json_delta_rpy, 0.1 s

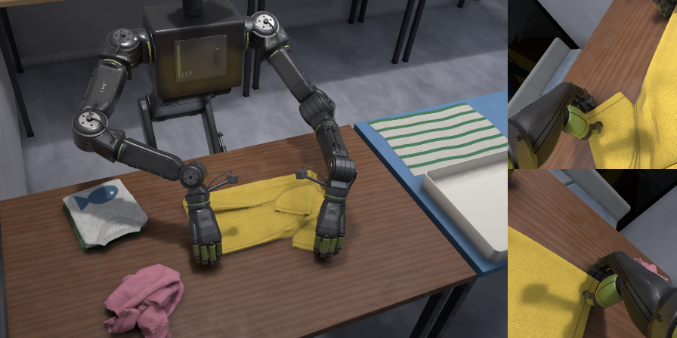R 604 -125 16, -1 1 -100, 100 -1 -1, 32, tips 15 23 124, 21 70 125, 4 71 125, -13 71 122, -28 73 110. L 676 165 16, 0 0 -100, -84 55 0, 32, tips 15 -23 124, 21 -71 125, 4 -70 125, -12 -71 122, -28 -74 110. Base. Camera 1447 -396 1138, -67 30 -68, 36 93 6

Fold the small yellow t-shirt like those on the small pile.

{"right": {"position": {"x": -1.1, "y": -0.2, "z": -0.1}, "grip": 0.32, "thumb": {"thumb_x": -0.1, "thumb_y": 2.0, "thumb_z": 0.0}, "ring": {"ring_x": 0.0, "ring_y": -6.5, "ring_z": 0.0}, "little": {"little_x": -0.1, "little_y": -5.8, "little_z": 0.0}}, "left": {"position": {"x": -0.5, "y": 1.3, "z": -0.1}, "grip": 0.32, "thumb": {"thumb_x": 0.0, "thumb_y": -2.1, "thumb_z": -0.1}, "middle": {"middle_x": 0.1, "middle_y": 1.4, "middle_z": 0.3}, "ring": {"ring_x": 0.0, "ring_y": 6.4, "ring_z": -0.1}, "little": {"little_x": -0.1, "little_y": 5.8, "little_z": 0.0}}}
